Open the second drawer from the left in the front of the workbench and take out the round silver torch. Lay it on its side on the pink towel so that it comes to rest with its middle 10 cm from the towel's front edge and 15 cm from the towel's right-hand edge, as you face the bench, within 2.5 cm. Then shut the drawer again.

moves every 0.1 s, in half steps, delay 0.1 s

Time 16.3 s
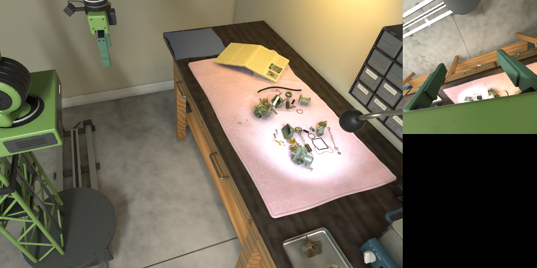C547 R432624446500600500480500598104e361471432

hold
B500502497
B500508488
B500516477
B500524465
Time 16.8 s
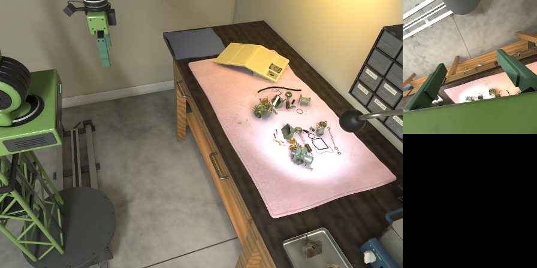C547 R432624446500600500482500598104e360471433

B499532455
B497539446
B495545438
B493549431
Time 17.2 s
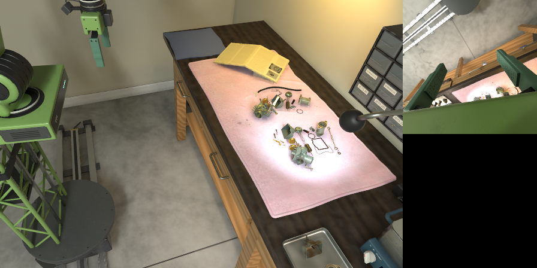C547 R428624446500600500499500600104e355471446

B490552426
B486554424
B483554423
B480552424
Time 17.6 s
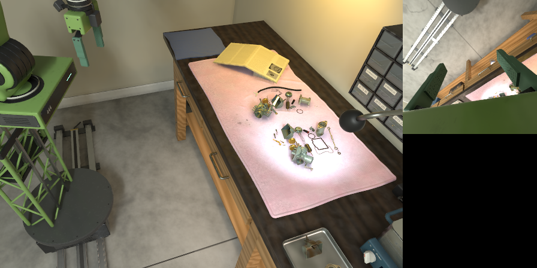C547 R418624446500600500522500598104e347471463

B478548426
B477544430
B477539437
B478533445
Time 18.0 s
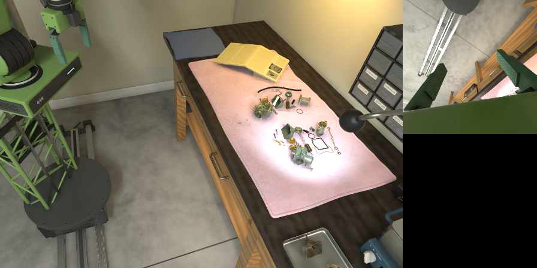C547 R406624447500600500540500592104e340471475

B480526453
B484519463
B489513474
B494507486
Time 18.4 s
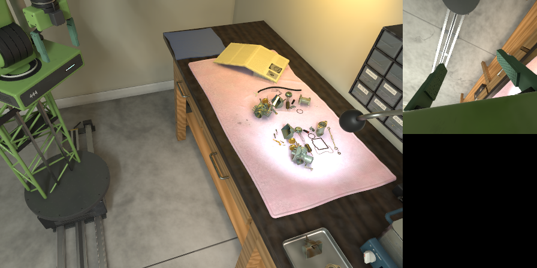C547 R395624448500600500552500585104e333471487

hold
hold
hold
hold
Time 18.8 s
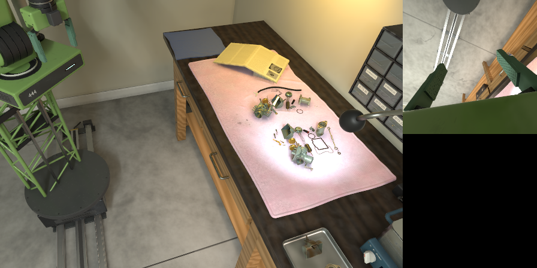C547 R395624448500600500553500585104e333471487

hold
hold
R520520498500490500496
R542542495499478502490
R560558490497470501500
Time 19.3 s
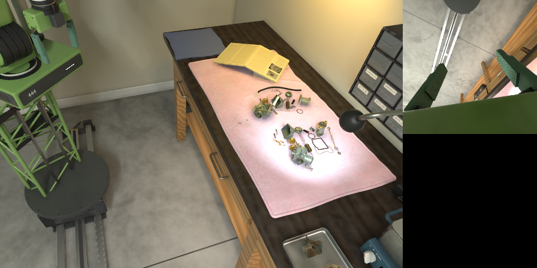C547 R399628447499600500546501589094e341472483

R562562491496466499494
R559562492497466495500
R562562491497466495494
R560560490496464494500
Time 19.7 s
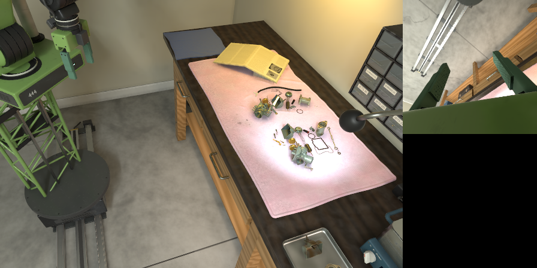C547 R411640445500600498525502597086e358475475

R557558493494464492495
R555556493494466492500
R555554493494466492495
R555552493495464490500
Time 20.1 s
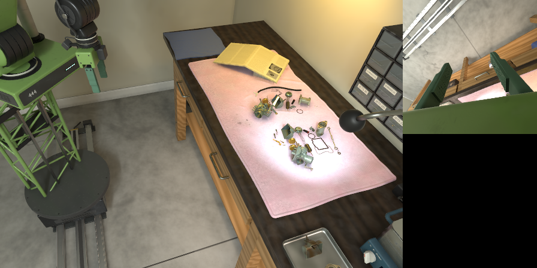C547 R425654443507600495496506600073e383484465

R553552492495464490496
R553552492494466492500
R554552495492466491495
R552550494492466491500
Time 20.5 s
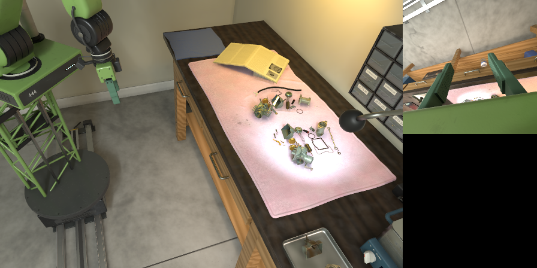C547 R437666442515599493470511595064e400492459

R551548493492466491495
R551550492490466491500
R552550494490468491495
R552548494490468491500
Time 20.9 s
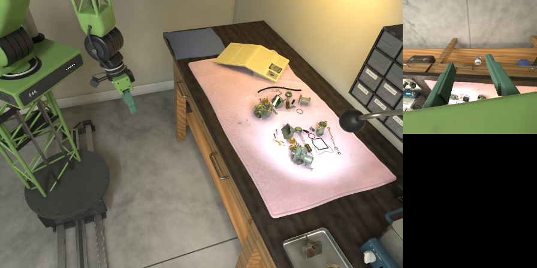C547 R448677440523597492448519583055e415502454

R552550494490466491496
R552550494490466491500
R552550494490466491495
R552550494490468491500
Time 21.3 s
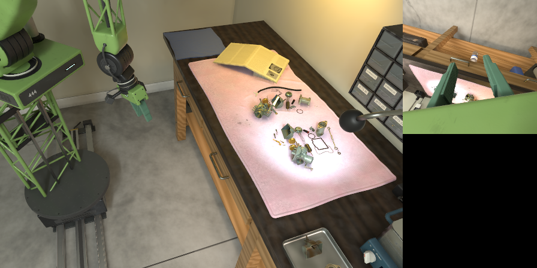C547 R460688439531595492430529565046e429513449

R555552493490468492495
R557554493488468492500
R557554493489468490494
R557554493489468490500
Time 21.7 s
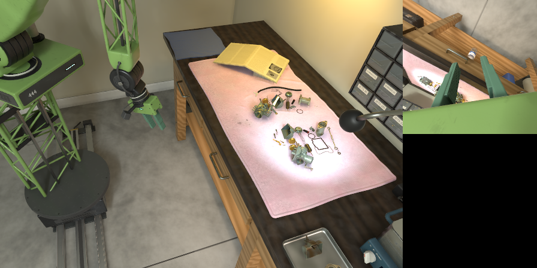C547 R472700438539592493418538543035e442526445

R557554493486468491495
R559556494486468491500
R561558495486468491497
R561562493487468489500
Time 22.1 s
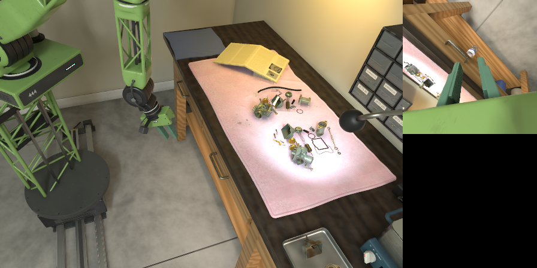C547 R485712436546589494413546518027e453541441

R565564494486468491500
R568566493484468491500
R570568493484470491500
R570568493486472491500
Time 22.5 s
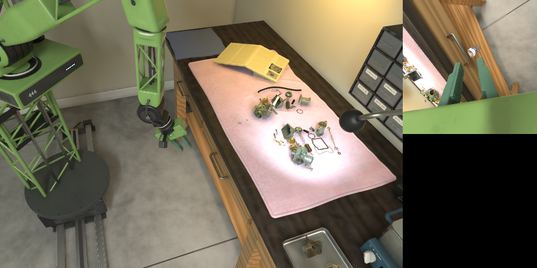C547 R500727434553585496415552492027e464558438

R568564493486474491500
R555554493487480494500
R540540494491488495500
R521520499497494497500
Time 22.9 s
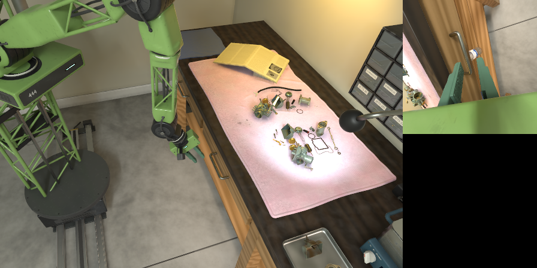C547 R512739433557582497420554474027e471571437

R506506500
hold
hold
R520518511
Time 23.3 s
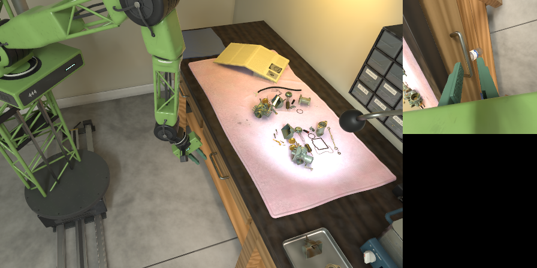C547 R513740433557582498421555473027e471572436

R539536523
R549552529
R549554523
R544552512
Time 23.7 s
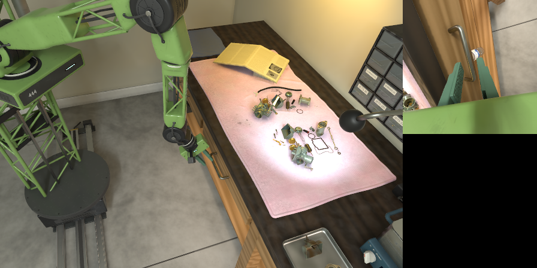C547 R523750438557582498421555473027e478583442

R536546506
R527534502
R519528500
R511516499
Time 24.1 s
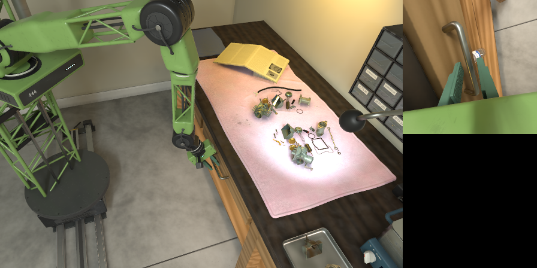C547 R529758439557582498421555473027e482591444

hold
hold
R500500500500500500473
hold
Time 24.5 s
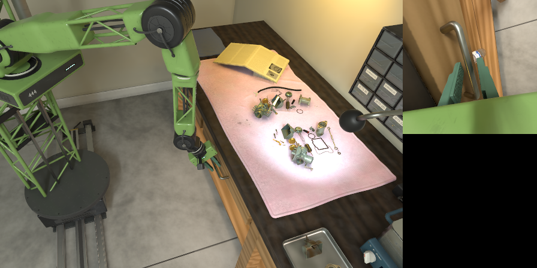C547 R530759439557582498421555473027e482592444

hold
hold
hold
hold
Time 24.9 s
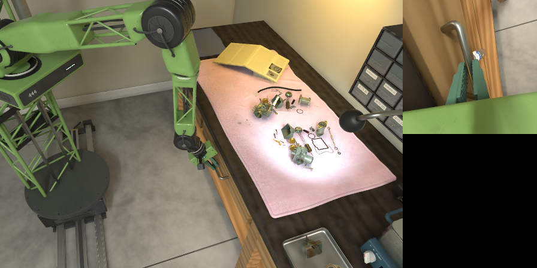C547 R530759439558582498421555473012e482592444

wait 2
R481500494
R458500486499500502500
R434500478
R417502471499502504500
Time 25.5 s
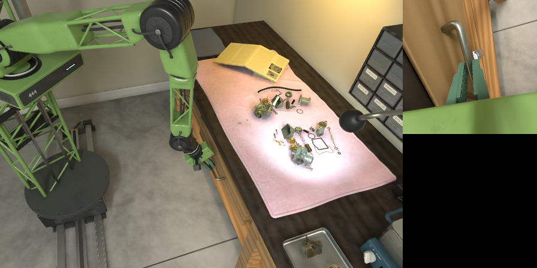C547 R522759436558582497421555472012e480591439

R402502466498502506500
R394502463499502508500
R392502462499500508500
R392502462499500508500
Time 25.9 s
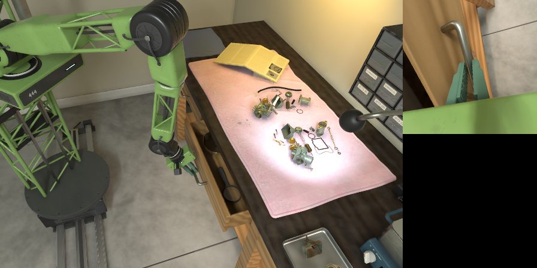C547 R501759429555583496419552472012e475591427

R390502462499502508500
R390504462499502508500
R390504462499502508500
R390504462499502508500
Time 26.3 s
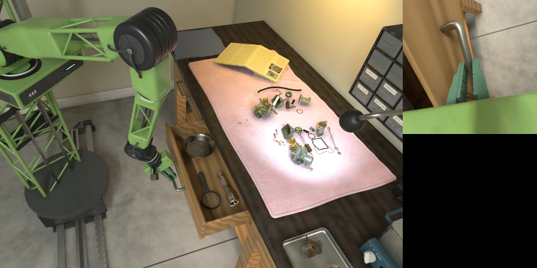C547 R478759421552585495417548471012e467592411

R396504464499502508500
R402504466
R415504470500502506500
R428504474
